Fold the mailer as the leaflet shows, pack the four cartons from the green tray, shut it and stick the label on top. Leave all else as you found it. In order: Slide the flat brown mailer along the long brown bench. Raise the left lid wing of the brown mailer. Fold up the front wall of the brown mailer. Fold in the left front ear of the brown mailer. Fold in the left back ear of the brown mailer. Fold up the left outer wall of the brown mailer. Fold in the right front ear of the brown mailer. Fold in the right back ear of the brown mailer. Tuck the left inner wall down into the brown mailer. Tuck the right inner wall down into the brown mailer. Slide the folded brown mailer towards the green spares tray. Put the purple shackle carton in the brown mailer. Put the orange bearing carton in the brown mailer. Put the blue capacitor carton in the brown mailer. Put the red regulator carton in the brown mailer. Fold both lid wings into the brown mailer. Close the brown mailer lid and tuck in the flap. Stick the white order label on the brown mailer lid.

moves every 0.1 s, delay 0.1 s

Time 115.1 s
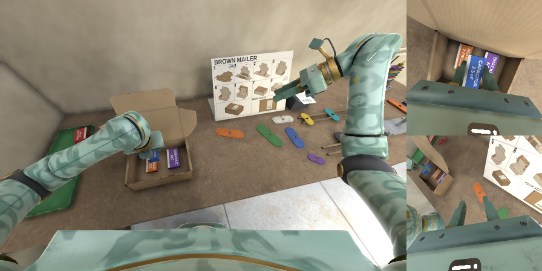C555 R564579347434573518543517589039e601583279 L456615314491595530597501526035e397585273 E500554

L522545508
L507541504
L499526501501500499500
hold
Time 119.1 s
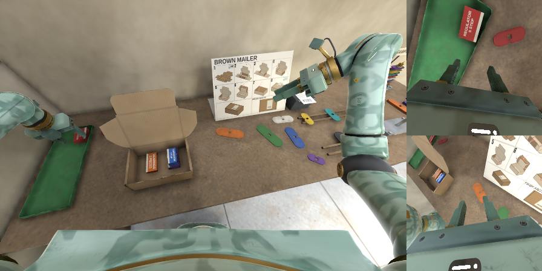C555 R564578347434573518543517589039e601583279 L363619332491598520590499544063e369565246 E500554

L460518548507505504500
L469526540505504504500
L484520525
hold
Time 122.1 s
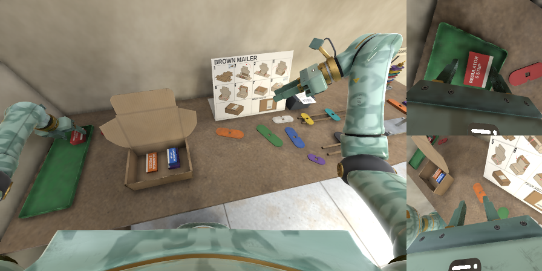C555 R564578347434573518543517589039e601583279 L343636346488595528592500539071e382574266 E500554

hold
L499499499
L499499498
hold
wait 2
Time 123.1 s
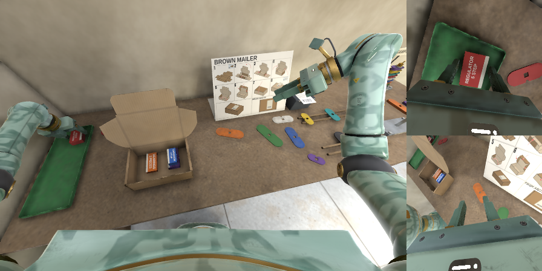C555 R564578347434573518543517589039e601583279 L345637347488595528592500539063e383574267 E500554

L500505499500500500496
hold
hold
L500499500500500500496
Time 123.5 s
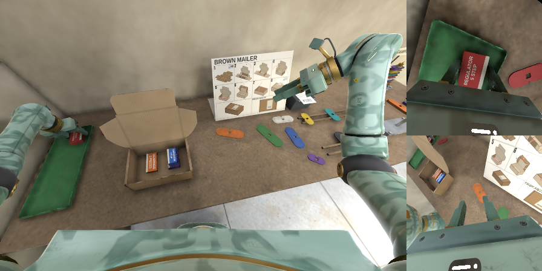C555 R564578347434573518543517589039e601583279 L345639347488595528592500539059e384575268 E500554

hold
L500500500500500500496
hold
L500499500500500500496
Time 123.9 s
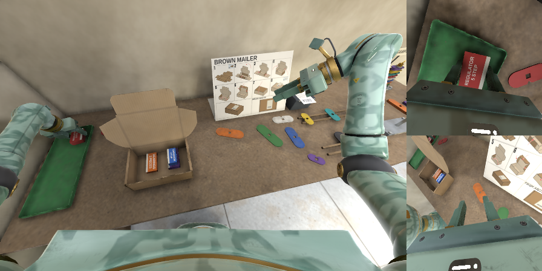C555 R564578347434573518543517589039e601583279 L345639347488595528592500539052e384574268 E500554

hold
L500498500
L500492499501500500506
L500484499
L500474499
L500469499
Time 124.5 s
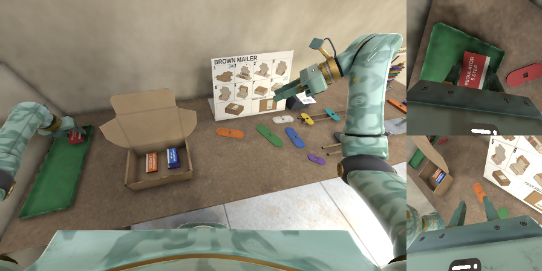C555 R564578347434573518543517589039e601583279 L345636347488595529592500539051e382574267 E500554

L500477500
hold
hold
hold
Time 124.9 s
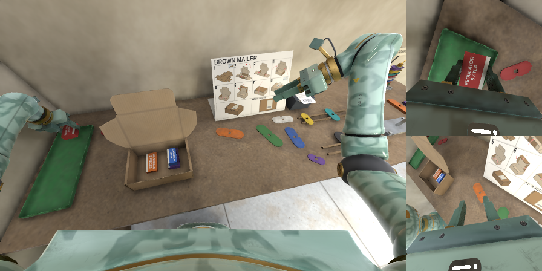C555 R564578347434573518543517589039e601583279 L345627347488595529592500539051e380572265 E500554

L513483487499500500500
L527470474498499499500
L540473460495497497500
L548487453493495496500
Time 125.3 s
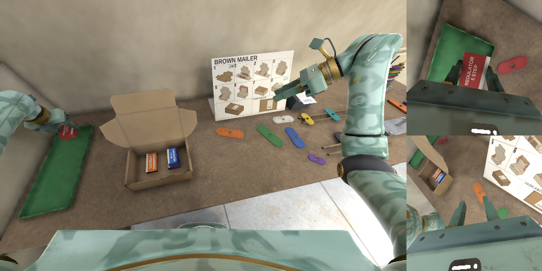C555 R564578347434573518543517589039e601582279 L350622342487595528592500540051e376571257 E500554

L552495450492495496500
L552496450492495495500
L553496449492495495500
L554495449493496495500
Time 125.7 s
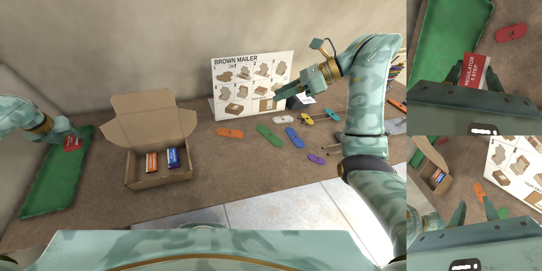C555 R564578347434573518543517589039e601583279 L370618323490598518588500547051e367561241 E500554

L556496451492495495500
L558496456492496496500
L562497473498502498500
L566497491504509501500
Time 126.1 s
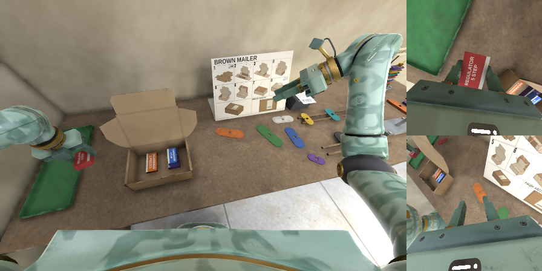C555 R564578347434573518543517589039e601583279 L393616304495600508585500552051e363548236 E500554

L569497506508513503500
L569497516509514503500
L568498521511516504500e539557542
L565503520511517504500e544550538
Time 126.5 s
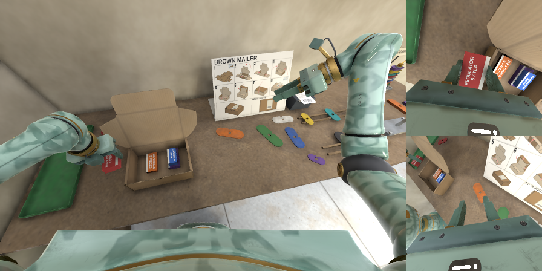C555 R564578347434573518543517589039e601583279 L421615304493598518592499538051e372570246 E500554

L552522516508512503500
L535541513504505501500
L517548508
L504541504501501500500
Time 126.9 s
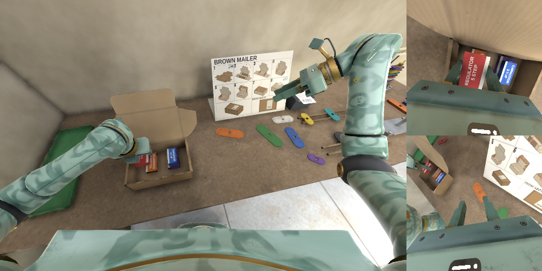C555 R564578347434573518543517589039e601583279 L443624312493595530598500522051e388589256 E500554

L498526500
hold
hold
hold
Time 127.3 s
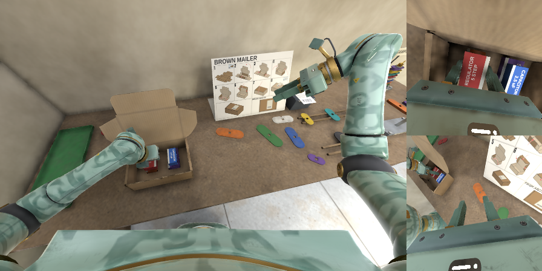C555 R564578347434573518543517589039e601583279 L444635313493595531598500521051e391593252 E500554

hold
hold
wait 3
L500502500
L500503500500500500515
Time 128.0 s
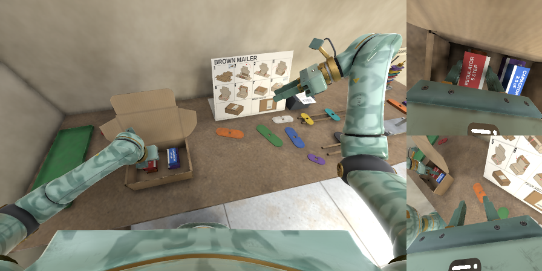C555 R564578347434573518543517589039e601583279 L444635313493595531598500521051e391593252 E500554

hold
hold
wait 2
L500499499
L500494499
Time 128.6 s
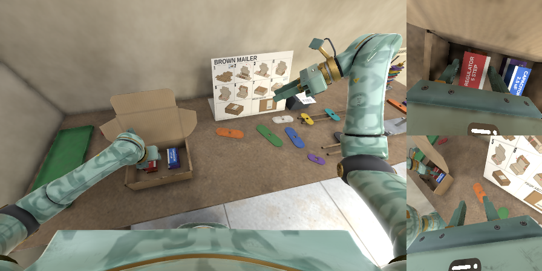C555 R564578347434573518543517589039e601583279 L444636313493595531598500521066e391593252 E500554

L500472500
L500450501
L502442504499503500500
L503445508499507499496
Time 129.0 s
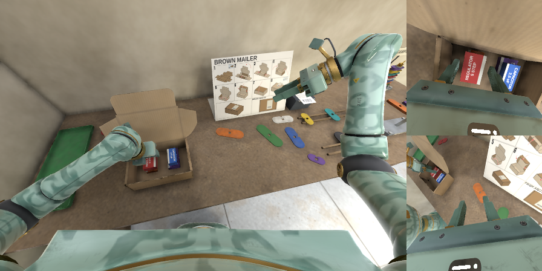C555 R564578347434573518543517589039e601583279 L444626313493595531598500521066e390591256 E500554

L505456511499516498500
L506466511499524498496e498487514
L508472511498529497500e501492511
L508472512498530497496e503492513
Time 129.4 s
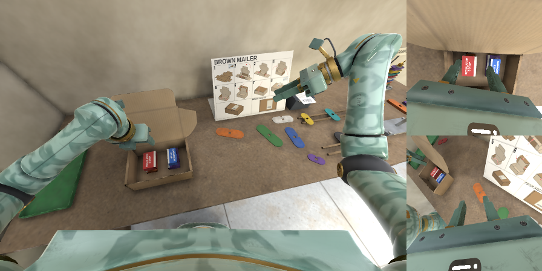C555 R564578347434573518543517589039e601583279 L446607317502595530600498500058e388582266 E500554

L509472514499529497500e505491516
L508471514499529497496e506490518
L508471514498529497500e507488520
L508473512499527497496e508487520
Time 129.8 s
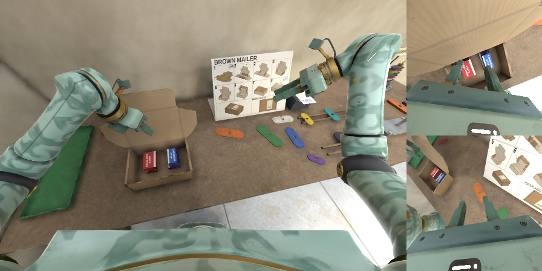C555 R564579347434573518543517589039e601583279 L449595323517596523591494459050e390579272 E500554

L505482508500517498500e505491513
L502493502500506499496e502497505
L500499500500501500500
L500500499500500500496
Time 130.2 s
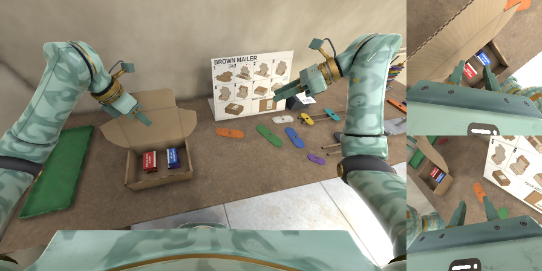C555 R564579347434573518543517589039e601583279 L451588326525595516577490437042e392575278 E500554

R500499499 L500499500
R500493499e521481492 L500494499e485473498
R499484499e538459485 L500485499e474445496
R501475499501500500500e539445484 L499476499e475433495
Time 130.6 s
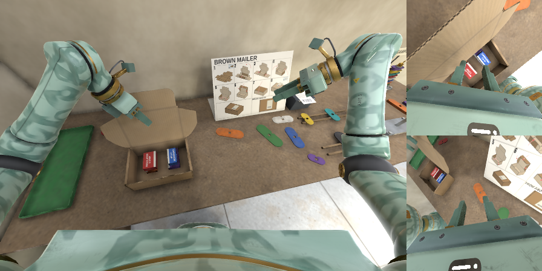C555 R564578347434573518543517589039e604581278 L452588326525596516577490437038e390572278 E500554

R501473498e530445487 L499473498501500500500e484439495
R500475500e520451490 L499474500e490449495
R500479501e512459493 L500478501e494458496
R501484501e507466494 L500484500e497465496
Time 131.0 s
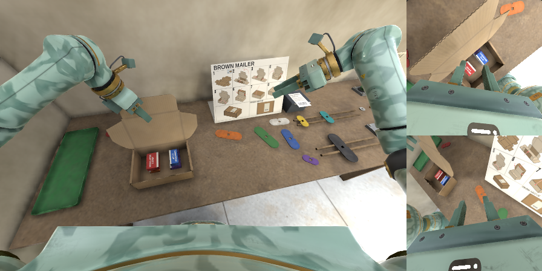C555 R564577350434573518543517589039e617568277 L451586330525596517577491437038e382556279 E500554

Re505476495 Le497476496
hold
L500501500
L500499501
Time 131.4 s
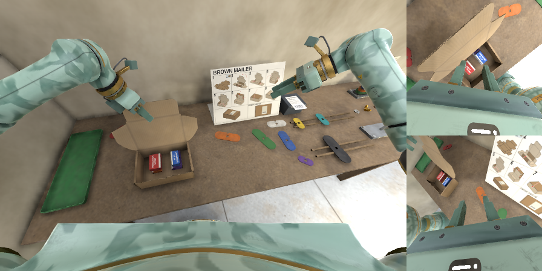C555 R565579352434573518543517589039e619564277 L451589332525595517577491437038e381552280 E500554

hold
hold
Le503509501
Le507522501
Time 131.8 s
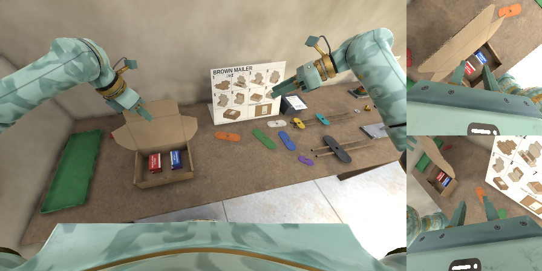C555 R565579352434573519543517589039e619564277 L451588332525595517577491437038e381551280 E500554

Le511530501
Le514531501
Le516531501
Le518530501
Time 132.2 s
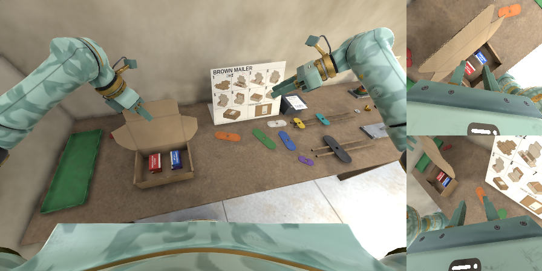C555 R565579352434573519543517589039e619564276 L451588332525595517577491437038e385562280 E500554

Le519529502
Le521527502
Le516519501
L500500499
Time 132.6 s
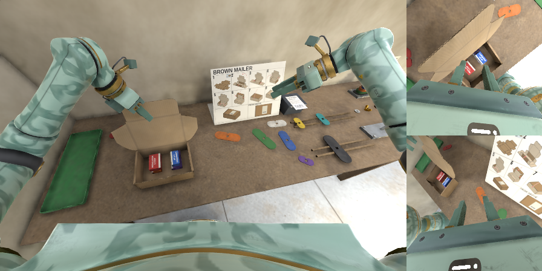C555 R565579352434573519543517588039e619564276 L451588332525595517577491437038e393574281 E500554

hold
hold
hold
L500499500499500500500 B500500501
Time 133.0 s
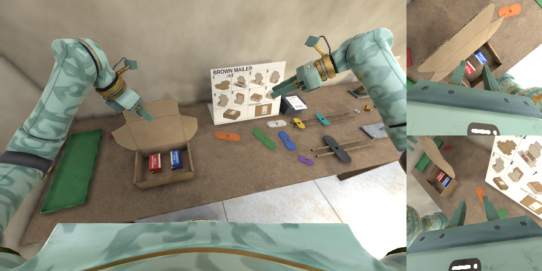C555 R565579352434573519543517589039e619564276 L451588332525595517577491437038e395576280 E500554

B498502509
B495506524
R498499499 B491511541
B487514555
